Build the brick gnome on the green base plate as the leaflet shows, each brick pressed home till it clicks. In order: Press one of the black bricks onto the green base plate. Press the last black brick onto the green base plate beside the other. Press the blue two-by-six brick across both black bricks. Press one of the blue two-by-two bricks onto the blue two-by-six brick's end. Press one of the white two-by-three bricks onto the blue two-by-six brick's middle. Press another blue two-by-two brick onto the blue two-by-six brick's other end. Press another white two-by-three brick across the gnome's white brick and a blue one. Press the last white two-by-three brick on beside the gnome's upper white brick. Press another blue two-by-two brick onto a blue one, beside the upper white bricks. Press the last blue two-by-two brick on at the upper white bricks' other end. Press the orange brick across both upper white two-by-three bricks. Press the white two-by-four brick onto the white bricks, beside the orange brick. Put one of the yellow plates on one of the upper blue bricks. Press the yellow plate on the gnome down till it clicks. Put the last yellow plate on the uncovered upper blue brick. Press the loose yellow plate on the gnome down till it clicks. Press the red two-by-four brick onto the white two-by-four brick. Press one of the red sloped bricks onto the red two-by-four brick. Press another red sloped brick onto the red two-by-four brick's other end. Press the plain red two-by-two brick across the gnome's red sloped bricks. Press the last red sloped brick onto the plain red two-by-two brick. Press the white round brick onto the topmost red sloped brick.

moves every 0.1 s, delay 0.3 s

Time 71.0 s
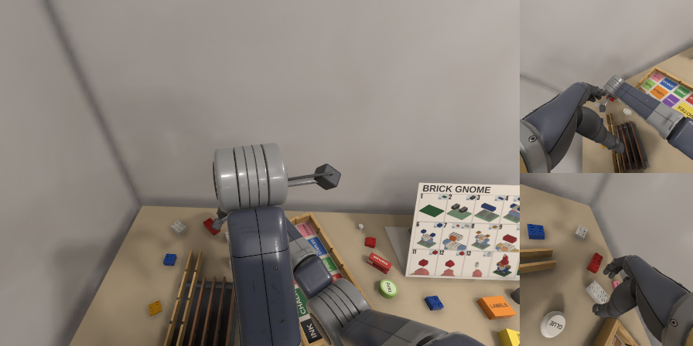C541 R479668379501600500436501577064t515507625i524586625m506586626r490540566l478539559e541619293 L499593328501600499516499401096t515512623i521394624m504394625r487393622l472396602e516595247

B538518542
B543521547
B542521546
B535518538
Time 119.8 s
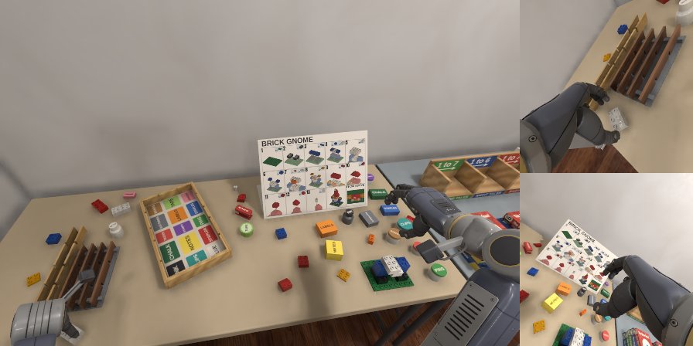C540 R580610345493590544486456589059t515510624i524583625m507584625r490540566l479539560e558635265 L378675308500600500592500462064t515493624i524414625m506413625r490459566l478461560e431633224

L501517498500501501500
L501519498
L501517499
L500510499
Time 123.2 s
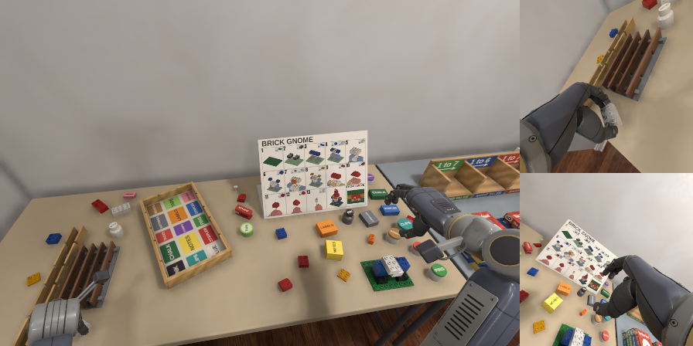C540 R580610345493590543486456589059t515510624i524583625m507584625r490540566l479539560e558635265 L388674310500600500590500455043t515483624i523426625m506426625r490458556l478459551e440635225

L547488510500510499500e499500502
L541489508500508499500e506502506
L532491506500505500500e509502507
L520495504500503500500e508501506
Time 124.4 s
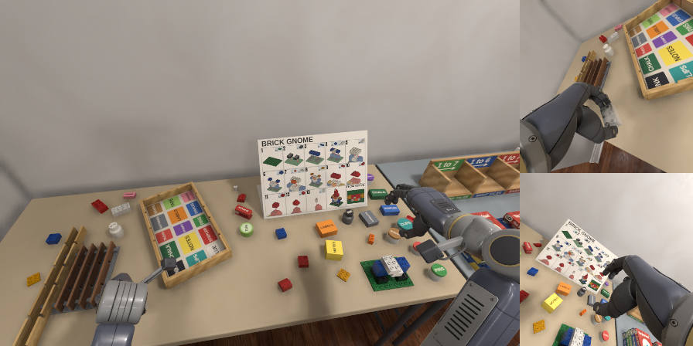C540 R580610345493590543486456589059t515510624i524583625m507584625r490540566l479539560e558635265 L423663319499600500576501435043t515483624i523426625m506426625r490458556l478459551e443635226

B504451470
B504444465
B504442464
L499499498500500500500 B504445466
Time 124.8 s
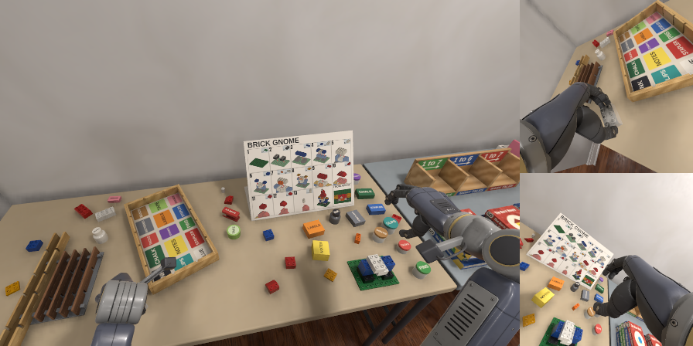C540 R581610346494590544486456589059t515510624i524583625m507584625r490540566l479539560e560635265 L425663319500600500576500435043t515483624i523426625m506426625r490458556l478459551e446635227

B504452470
B503462475
B502474483
B501488492
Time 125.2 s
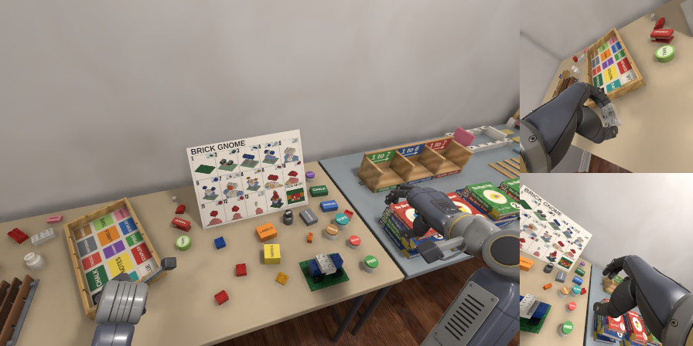C540 R580610345493590543486456589059t515510624i524583625m507584625r490540566l479539560e557635264 L423662319499600500576501435043t515483624i523426625m506426625r490458556l478459551e442635225

B502492495
B505484490
B509469481
B513456472
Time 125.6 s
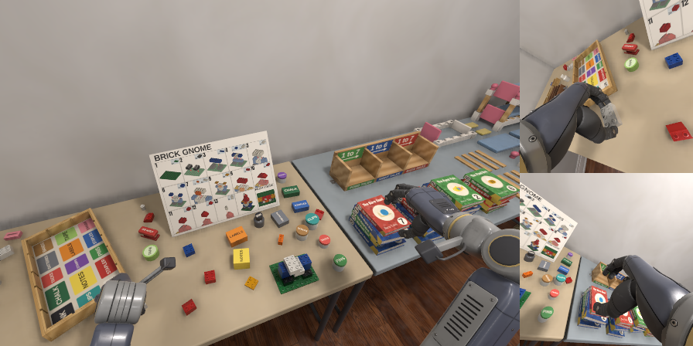C540 R579611345493590543486456589059t515510624i524583625m507584625r490540566l479539560e555635264 L422662318499600500576501435043t515483624i523426625m506426625r490458556l478459551e441635225

B515447466
B516443464
B515444465
B514450468
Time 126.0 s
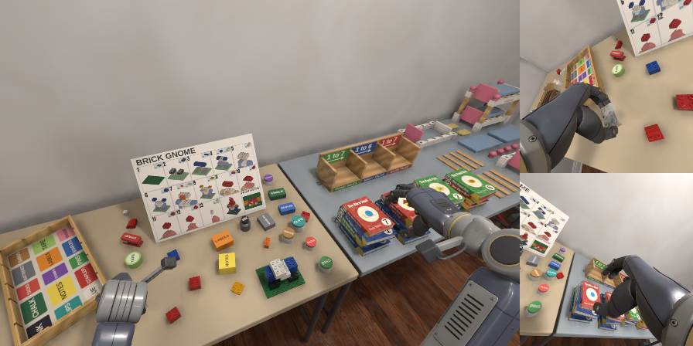C540 R582610346494590544486456589059t515510624i524583625m507584625r490540566l479539560e561635266 L425663320500600500576500435043t515483624i523426625m506426625r490458556l478459551e447636227

B512459473
B509470481
L497501498 B505484490
hold
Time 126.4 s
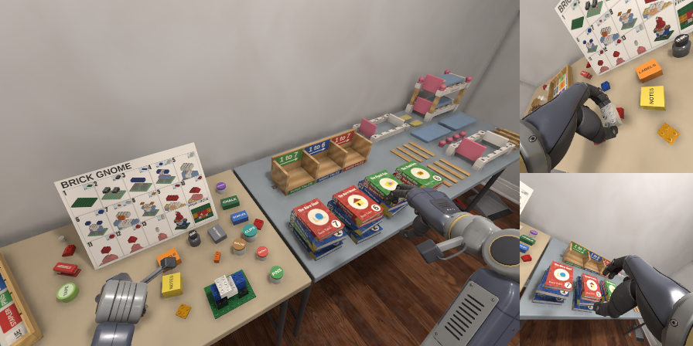C540 R580611345493590543486456589059t515510624i524583625m507584625r490540566l479539560e556634264 L423662318499600500576501435043t515483624i523426625m506426625r490458556l478459551e442635225

hold
hold
hold
hold
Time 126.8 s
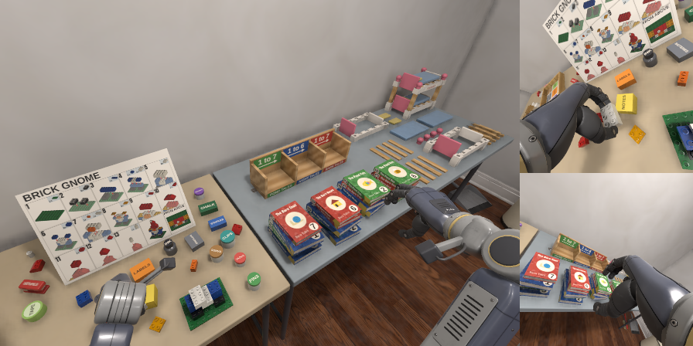C540 R579611345493590543486456589059t515510624i524583625m507584625r490540566l479539560e556635264 L422663318499600500576501435043t515483624i523426625m506426625r490458556l478459551e441635225

hold
hold
hold
hold
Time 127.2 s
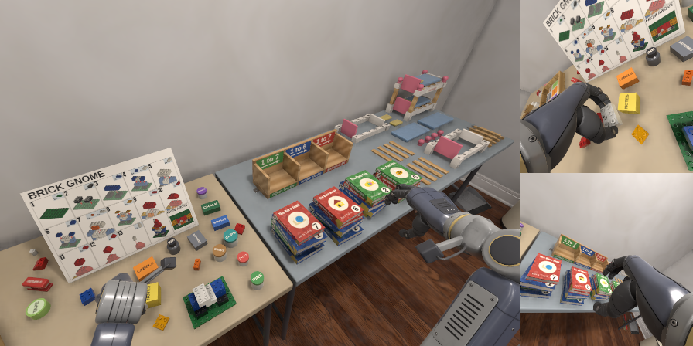C540 R580610345493590543486456589059t515510624i524583625m507584625r490540566l479539560e558635265 L424663319500600500576500435043t515483624i523426625m506426625r490458556l478459551e444635226

L509498501500502500500
L522496504500504499500
L535493507500506499500
L542491509500508500500
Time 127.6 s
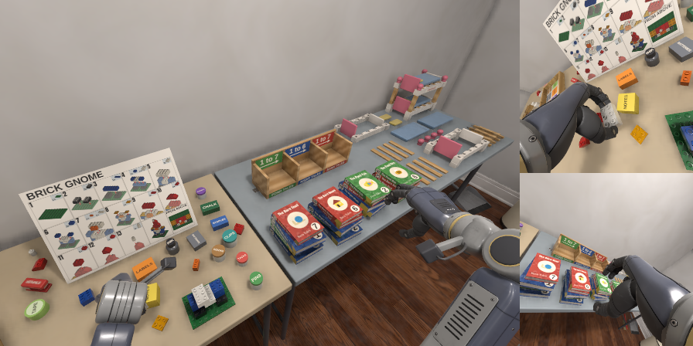C540 R580610345493590544486456589059t515510624i524583625m507584625r490540566l479539560e558635265 L423663319499600500576500435043t515483624i523426625m506426625r490458556l478459551e443635226

L547490510500510500500
L548491510500511500500
L548492511500511500500
L546493510501510500500
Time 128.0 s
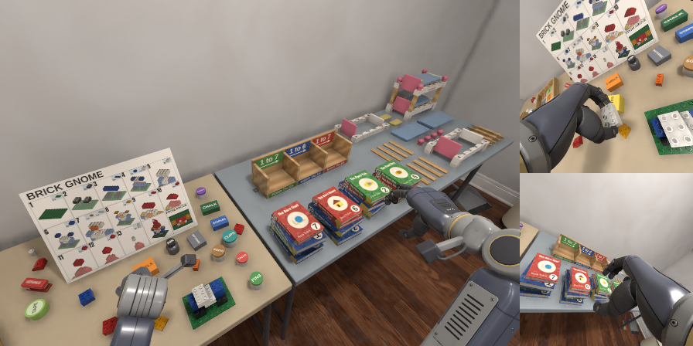C540 R580610345493590543486456589059t515510624i524583625m507584625r490540566l479539560e558635265 L437660322500600500570500428043t515483624i523426625m506426625r490458556l478459551e449636229

L539496508501508500500e523497507
L531499507500506499500e521496505
L521504504
L512508502500501500500
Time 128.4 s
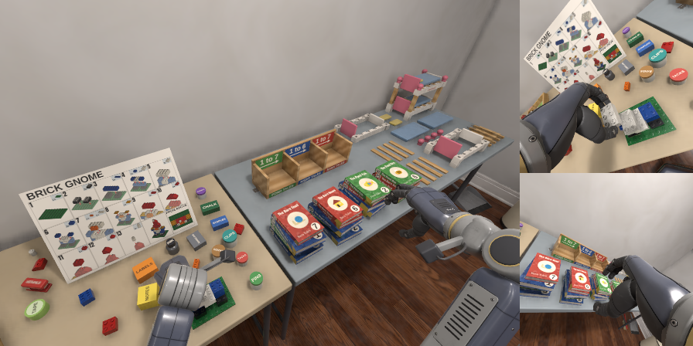C540 R580610345493590543486456589059t515510624i524583625m507584625r490540566l479539560e557635265 L458657327500600500557500418043t515483624i523426625m506426625r490458556l478459551e459635234

L505508500
L501505499
L499502499t500482496m500509497r500499499
hold
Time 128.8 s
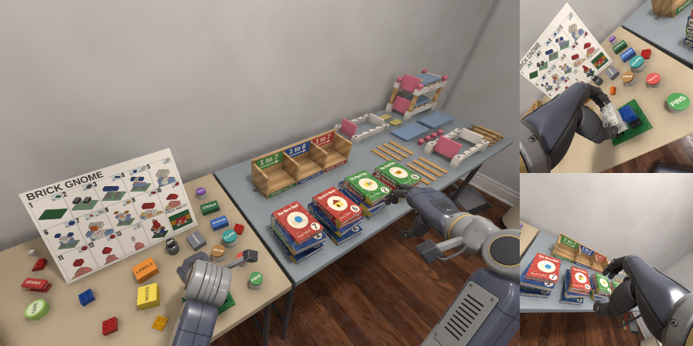C540 R580610345493590543486456589059t515510624i524583625m507584625r490540566l479539560e557635265 L468658330500600500553500415043t515483624i523426625m506426625r490458556l478459551e464634235

hold
hold
hold
hold
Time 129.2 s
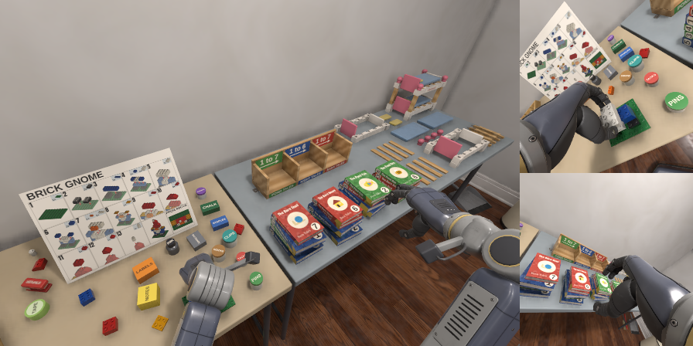C540 R580610345493590543486456589059t515510624i524583625m507584625r490540566l479539560e557635265 L468660330500600500553500415043t514484624i523426625m506426625r490457556l478458551e464634235

L501502501501500500500
L502506502
L501509501501500500500
L500509500
L499509499
L498509498
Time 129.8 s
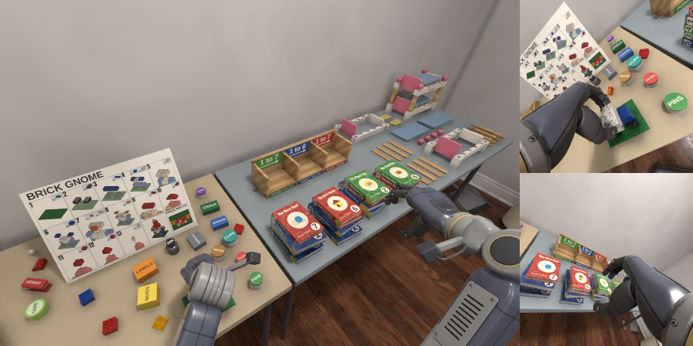C540 R580610345493590543486456589059t515510624i524583625m507584625r490540566l479539560e557635265 L469661330500600500553500415043t514484624i523426625m506426625r490457556l478458551e464634235

L498506498
L499503499
L499503499t502481497m500508498
L499503499
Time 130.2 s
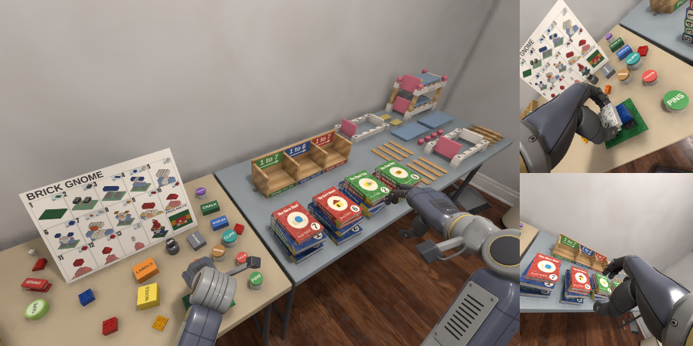C540 R580610345493590543486456589059t515510624i524583625m507584625r490540566l479539560e557635265 L469665331500600501553501415043t514484624i523426625m506426625r490457556l478458551e461635234

hold
hold
hold
L499504498t503471493i499514497m500513496r500500501l500500501
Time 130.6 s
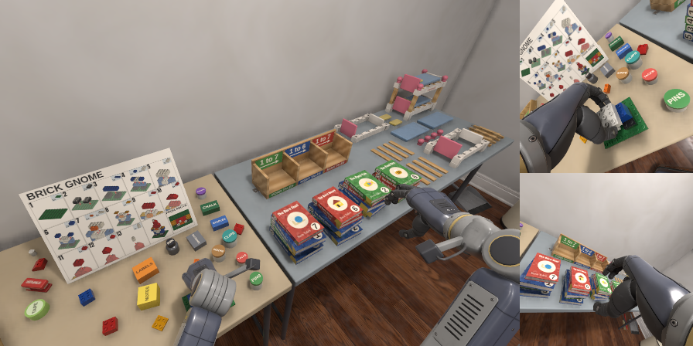C540 R580610345493590544486456589059t515510624i524583625m507584625r490540566l479539560e557635265 L469667331500600501553501415043t514484624i523426625m506426625r490457556l478458551e461635234

L499507498t505459486i498520495m499519493
L499508498499500500500t505458486
L499510498498499500500i498521494m499520493r500499499
L498513497l500500499
L498516496497500501500
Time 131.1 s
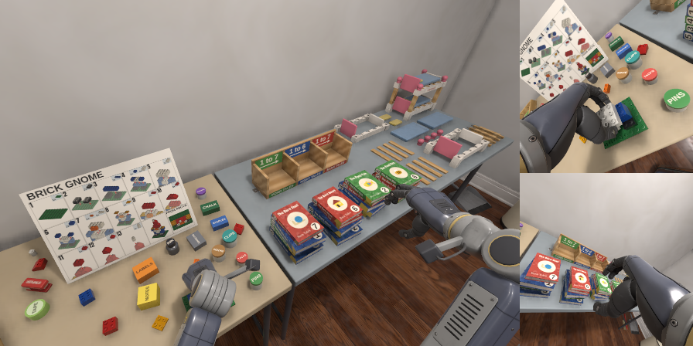C540 R580610345493590544486456589059t515510624i524583625m507584625r490540566l479539560e557635265 L469667331500600502553501415042t515483624i524427625m507426625r490458556l478458551e460635234

L498517496497500501500
hold
hold
hold
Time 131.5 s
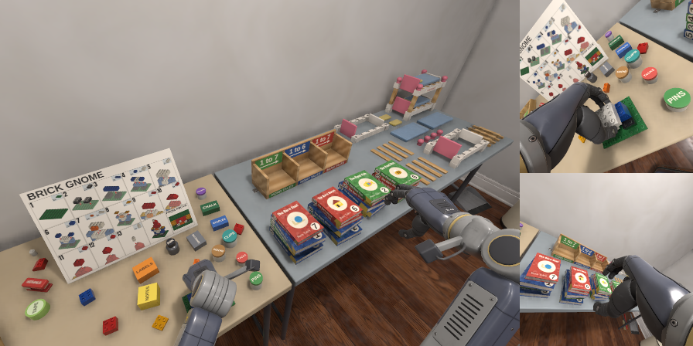C540 R580610346493590544486456589059t515510624i524583625m507584625r490540566l479539560e557635265 L468668331500600501553501415041t515483624i524427625m506426624r490457556l478458551e460635234

L499507497499500500500t502478495i499511498m499510497
L499501499500500500500t499500500i500501500m500501500
R499499500 L499500499t500502500i500499500m500499500
Lt500502500i500497500m500498500
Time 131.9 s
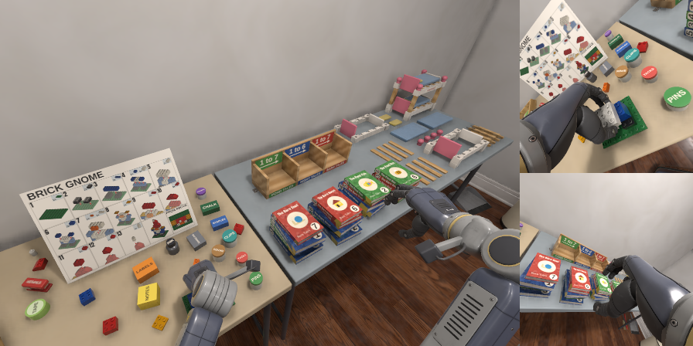C540 R580610346493590544486456589059t515510624i524583625m507584625r490540566l479539560e557635265 L468669331499600501553501415041t515483624i524427625m507426624r490457556l478458551e460635234

Lt500502500i500496500m500496500
L500498499t500507500i500492500m500492500r500501502l500501501
L500489499t501505500m500493501r500504504l501502505
L499480499r500501505l501501504
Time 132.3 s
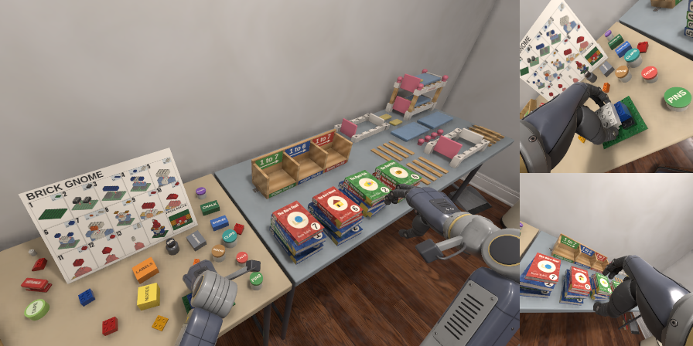C540 R580610345493590543486456589059t515510624i524583625m507584625r490540566l479539560e557635265 L468669330499600501553501415047t514486624i524424625m506424624r490457556l478458551e460635233

L495480499t500499500r500501503l501502504
L488484500t500499500r500499504l501501504
L475489499500499499500l501500504
L462494499r500499503
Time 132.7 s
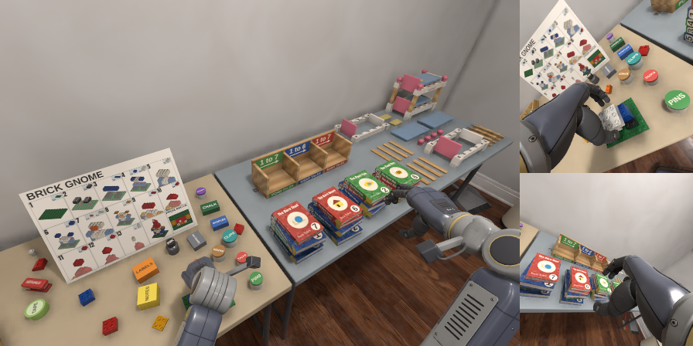C540 R580610345493590544486456589059t515510624i524583625m507584625r490540566l479539560e557635265 L468663330499600501553501415059t515491624i524417625m506417625r490459560l478460555e462635234

L453499500500498500500r500500502
L448503500l500500501e493501498
L447505499500498500500r500501501e496501499
L447505499500497500500r500501501
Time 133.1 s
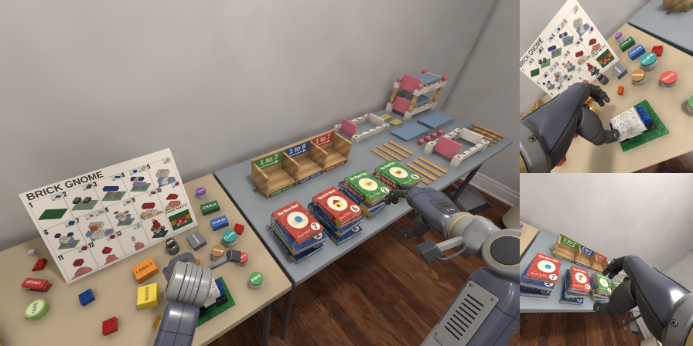C540 R580610345493590543486456589059t515510624i524583625m507584625r490540566l479539560e557635265 L456659331500600501554501416058t515490624i524417625m506417625r490458564l479461559e460635234

L447506499501496500500
L448506500501497500500
L448506500500497500500
L448506500500497500500
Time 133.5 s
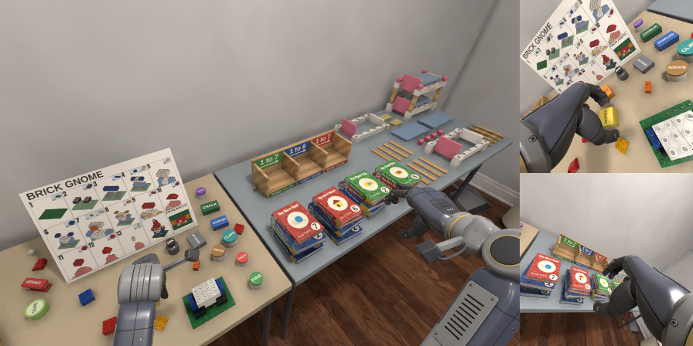C540 R580610345493590543486456589059t515510624i524583625m507584625r490540566l479539560e558635265 L433661331500600500557500418058t515490624i524417625m506417625r490459566l479461560e458635235

L448507499500497501500
L447507499500497501500
L447507499e501490540
L448508500501498500500
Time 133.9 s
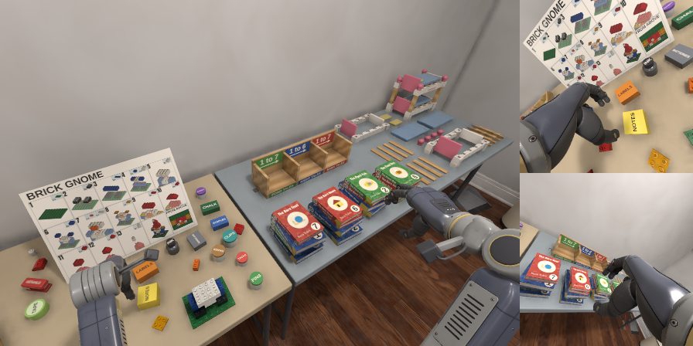C540 R580610345493590544486456589059t515510624i524583625m507584625r490540566l479539560e558635265 L410665331501600500561500421058t515490624i524417625m506417625r490460566l479461560e462634243

L453509500
L458510499500498501500
L469511499
L480512499500499501500
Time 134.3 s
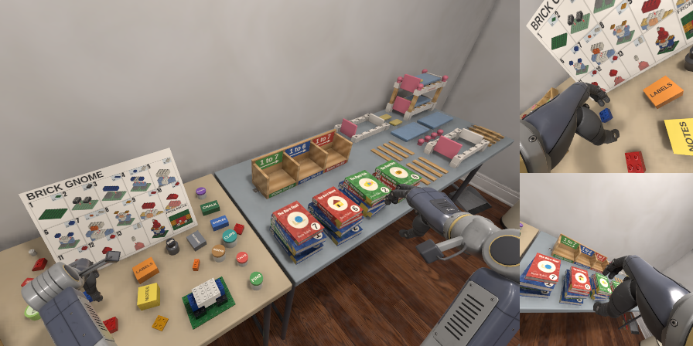C540 R580610345493590544486456589059t515510624i524583625m507584625r490540566l479539560e558635265 L387668330501600501564500423058t515490624i524417625m506417625r490460566l479461560e462630259

L492510499
L498507499
L500503499
L501501499
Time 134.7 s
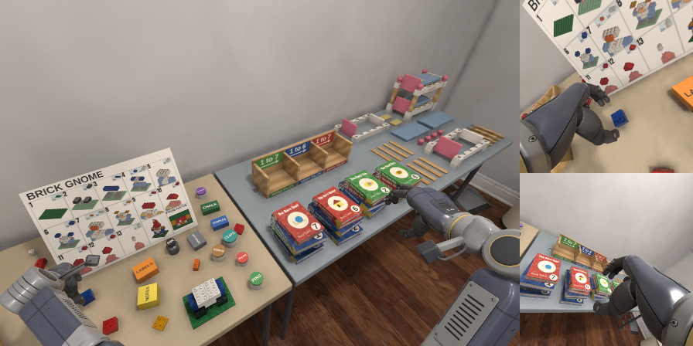C540 R580610345493590544486456589059t515510624i524583625m507584625r490540566l479539560e558635264 L375673330500600500565500424058t515490624i524417625m506417625r490460566l479461560e456627268

hold
hold
hold
L501509500t500498500i500501500m500501500
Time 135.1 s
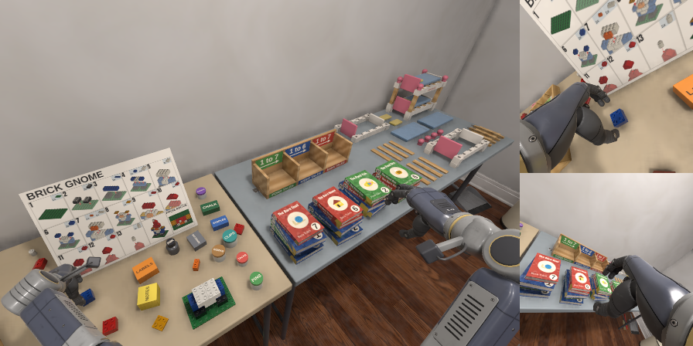C540 R580610345493590543486456589059t515510624i524583625m507584625r490540566l479539560e558635264 L375675330500600500565500424058t515490624i524417625m506417625r490460566l479461560e455628267

L502517500t501488499i499506500m500506499r500500499l500500499
L501519500t500496500i500504500m500503500r500500501l501500500
L500516499t500490499i500506500m500505499r500500499
L501510499t501479496i499512499m500511498r500500497l500500498
Lt500502500i500500501m500501500r500500501l499500500
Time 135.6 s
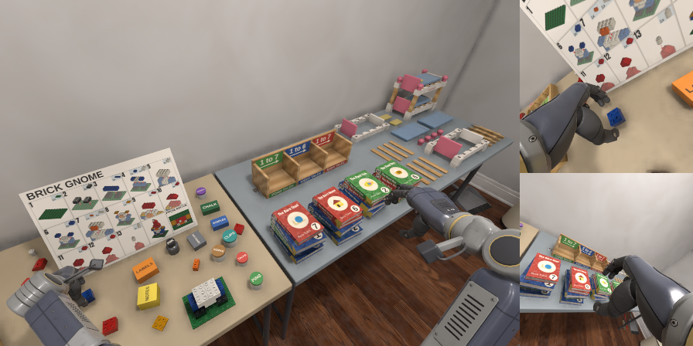C540 R580610345493590543486456589059t515510624i524583625m507584625r490540566l479539560e558635265 L376679331500600500565500424053t515487624i524419625m506419625r490460565l479461559e455628267

Lm500497501r500500502l500500501
Lt499514502i501494500r500500502
Lt500502501i500502500m500500501
Lt500495500i500506499m500504500
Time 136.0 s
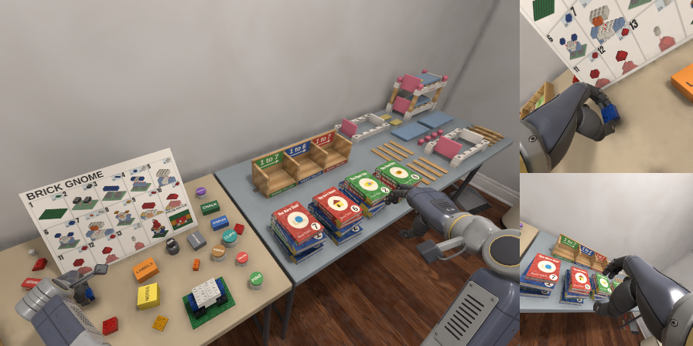C540 R580610345493590543486456589059t515510624i524583625m507584625r490540566l479539560e558635265 L376683331500600500565500424031t516473623i523427625m506427624r490460564l479461558e455629266

Li500505500m500505500
Lt500495500i500505500m500505500
Lt500496500i500504500m500505500
Li500505500m500505500
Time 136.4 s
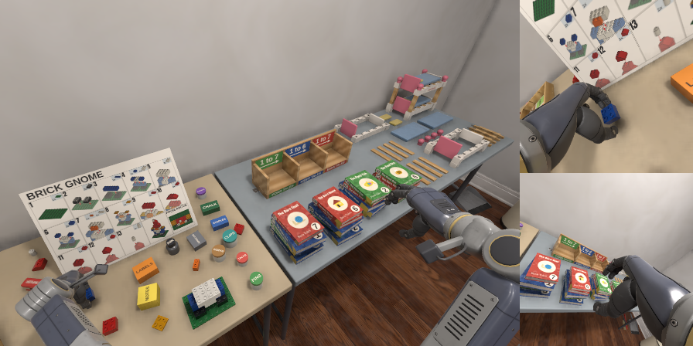C540 R580610345493590543486456589059t515510624i524583625m507584625r490540566l479539560e558635264 L376683331500600500565500424043t515482624i524425625m506424625r490460566l479461560e455629266

Lt500496500i500505500m500505500
Li500505500m500505500
Lt500499500i500501500m500501500
Lt500493498i499503499m500503498r500500499l500500499
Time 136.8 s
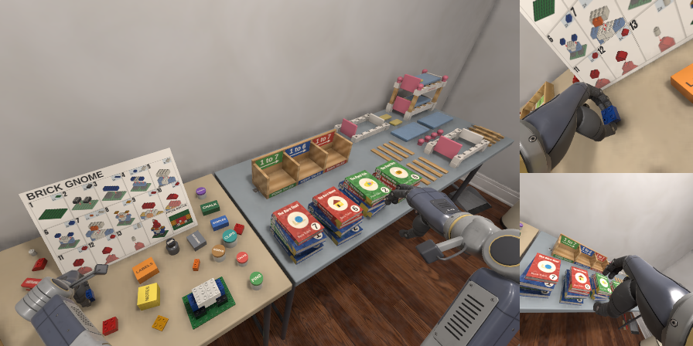C540 R580610345493590543486456589059t515510624i524583625m507584625r490540566l479539560e558635264 L376683331500600500565500424031t515477624i524431625m506430625r490460566l479461560e455629266

Lt501486496i499506498m500505497r500500497l500500497
Lt501482495i499508497m500507497l501500497
Lt501484496i499508498r500500497
Lt501484496m499508498r500500497l501499498
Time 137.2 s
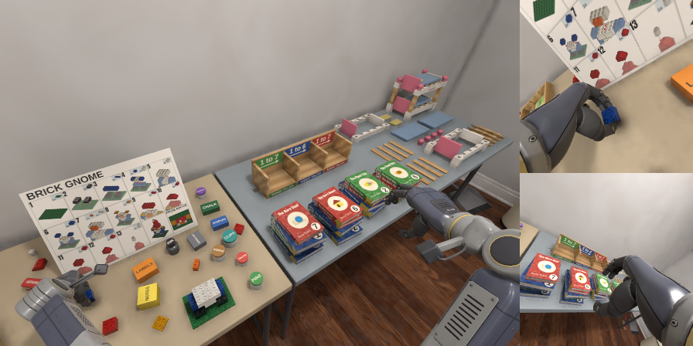C540 R580610345493590543486456589059t515510624i524583625m507584625r490540566l479539560e558635264 L376683331500600500565500424028t515476624i524433625m506432625r490460566l479461559e455629266

Ll500500498
Lr500500497l500500498
Lr500500497l500500498
hold
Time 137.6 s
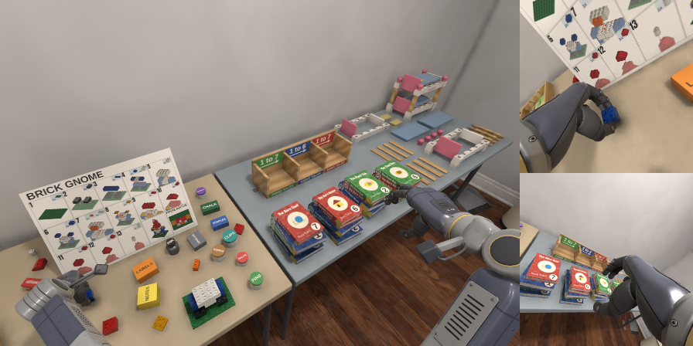C540 R580610345493590543486456589059t515510624i524583625m507584625r490540566l479539560e558635264 L376683331500600500565500424027t515475624i524433625m506433625r490460562l479460556e455629266

Lr500499497l500499498
L501494499
L502485499
L510480500r499499499l500499499e508499500
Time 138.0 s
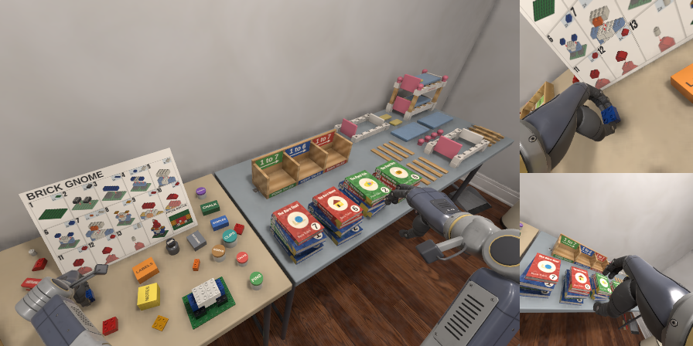C540 R580610345493590543486456589059t515510624i524583625m507584625r490540566l479539560e558635264 L376683331500600500565500424027t515475624i523433625m506433625r491460559l479460553e455629266

L522480500500501500500e514502493
L535481501
L545482501500502500500r500498499
L551483501500503499500
